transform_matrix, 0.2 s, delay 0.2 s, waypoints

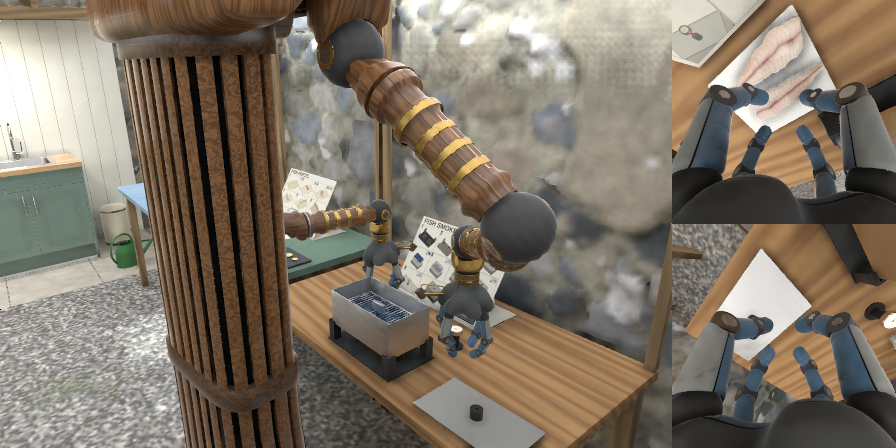R 352 -347 158, -1 0 -100, 100 -8 -1, 49, tips 0 -35 179, 35 0 179, 0 34 179, -34 0 179. L 557 122 91, 7 0 -100, 5 -100 0, 66, tips 0 43 178, 43 0 179, 0 -43 179, -42 0 179. Base. Camera -583 -957 862, 62 72 -32, 75 -66 -4
right matrix: 0.079 0.997 -0.005 0.352 0.997 -0.079 0.004 -0.347 0.003 -0.005 -1.000 0.158; gripper: 0.049; thumb: 0.000 -0.035 0.179; index: 0.035 0.000 0.179; middle: 0.000 0.034 0.179; ring: -0.034 0.000 0.179
left matrix: 0.996 0.052 0.072 0.557 0.052 -0.999 0.005 0.122 0.072 -0.001 -0.997 0.091; gripper: 0.066; thumb: 0.000 0.043 0.178; index: 0.043 0.000 0.179; middle: 0.000 -0.043 0.179; ring: -0.042 0.000 0.179
base: 0.000 0.000 0.000

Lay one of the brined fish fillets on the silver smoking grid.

right matrix: 0.100 0.994 -0.040 0.313 0.995 -0.100 0.008 -0.413 0.004 -0.040 -0.999 0.118; thumb: 0.000 -0.034 0.179; middle: 0.000 0.035 0.179
left matrix: 0.997 0.050 0.064 0.558 0.051 -0.999 0.001 0.123 0.064 0.002 -0.998 0.092; gripper: 0.067; middle: 0.000 -0.044 0.178; ring: -0.042 0.000 0.178
base: 0.000 0.000 0.001
